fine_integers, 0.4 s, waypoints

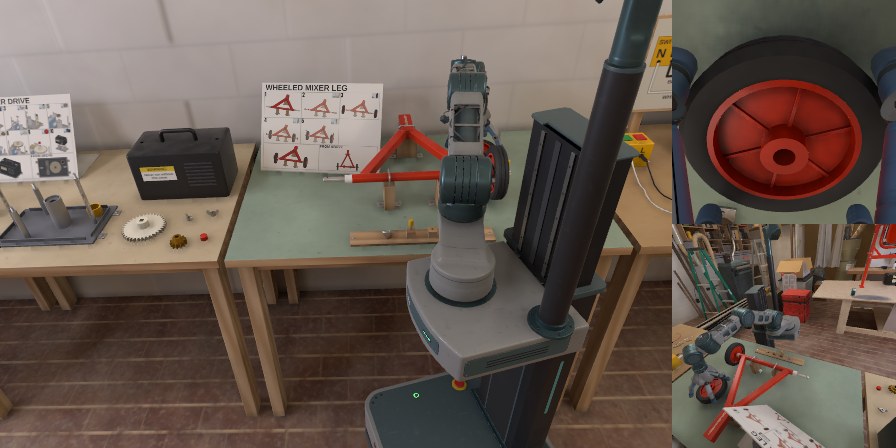R -281 -610 64, -15 1 -99, -72 -68 11, 160, tips 0 -93 157, 94 0 157, 0 94 157, -93 0 158. Base. Camera 478 731 875, -16 -79 -60, -97 24 -6
-28140,-61036,6403,28228,-12295,-2188,16040,0,-9348,15723,9376,0,15735,0,9383,15739,-9329,0,15768,0,0,0

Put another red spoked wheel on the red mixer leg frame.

-28163,-61059,5219,28207,-12287,-2163,16040,0,-9358,15719,9324,0,15764,0,9133,15740,-9076,0,15770,8,0,3
